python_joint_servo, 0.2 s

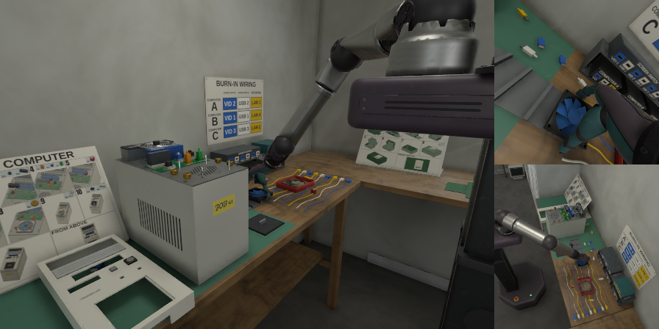R joints 45 93 30 73 6 -11 -60, 602 -183 30, 0 0 -100, 100 -1 0, 96, tips 15 -13 123, 24 106 124, 6 107 125, -10 40 66, -21 39 59. Torso joints 893. Base. Camera -26 614 422, 63 -73 -26, -76 -65 0
arm.servo_j([0.794, 1.615, 0.522, 1.274, 0.112, -0.186, -1.042])
arm.gripper.move(0.096)
arm.move_thumb(0.015, -0.013, 0.123)
arm.move_index(0.024, 0.106, 0.124)
arm.move_middle(0.006, 0.107, 0.125)
arm.move_ring(-0.010, 0.040, 0.066)
arm.move_little(-0.021, 0.039, 0.059)
torso.move(0.893)
base.move(0.000, 0.000, 0.000)

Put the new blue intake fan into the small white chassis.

arm.servo_j([0.793, 1.615, 0.522, 1.275, 0.113, -0.186, -1.041])
arm.gripper.move(0.093)
arm.move_thumb(0.015, -0.006, 0.125)
arm.move_index(0.024, 0.101, 0.125)
arm.move_middle(0.006, 0.102, 0.125)
